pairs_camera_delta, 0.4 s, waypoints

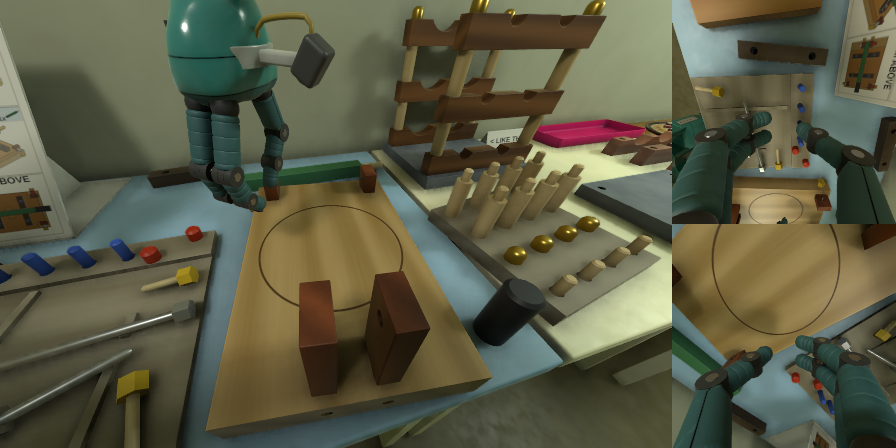R -84 -43 246, -4 73 68, -34 63 -70, 24, tips 0 -21 146, 12 21 147, -12 20 147. L -374 -22 155, 0 74 67, -18 -66 73, 26, tips 0 22 145, 12 -21 146, -12 -21 146. Base. Head 0 40. Camera 244, 0 -77 -64

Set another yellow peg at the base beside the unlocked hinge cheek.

R: position x=-67 y=+31 z=-24 rotation rx=+1.8 ry=-29.2 rz=-28.3 grip=+1 thumb thumb_x=+0 thumb_y=+0 thumb_z=+0 index index_x=+0 index_y=+0 index_z=+0 middle middle_x=+0 middle_y=+0 middle_z=+0 | L: position x=+0 y=+0 z=+0 grip=+1 thumb thumb_x=+0 thumb_y=+0 thumb_z=+0 index index_x=+0 index_y=+0 index_z=+0 middle middle_x=+0 middle_y=+0 middle_z=+0 | base forward=+0 left=+0 turn_left=+0.0 | head pan=+0.1 tilt=+0.0
